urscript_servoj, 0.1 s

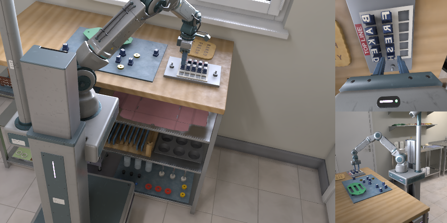R joints 56 41 26 89 -21 55 -113, 499 -356 69, 0 0 -100, -100 2 0, 34. Torso joints 499. Base. Camera -948 -419 971, 76 5 -65, 17 -98 11
servoj([0.9850, 0.7086, 0.4531, 1.5591, -0.3595, 0.9569, -1.9680])
rq_move(177)
set_torso([0.499])
set_base([0.000, 0.000, 0.0000])

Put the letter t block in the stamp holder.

servoj([0.9400, 0.6242, 0.4433, 1.6277, -0.3145, 0.9607, -1.8206])
set_base([0.000, 0.000, 0.0001])
